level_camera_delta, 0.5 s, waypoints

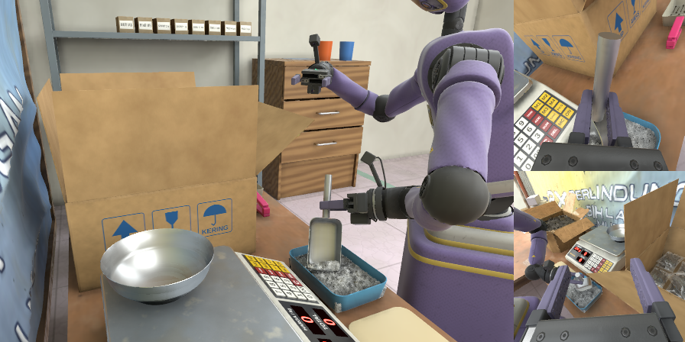R 135 88 977, -34 7 -94, -94 -1 34, 68. L 159 332 750, -87 25 42, 49 46 75, 15. Camera 490, 1 32 95, 100 -2 0

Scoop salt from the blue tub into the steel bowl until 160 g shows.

R500500500500500500500 L492495512492501498485
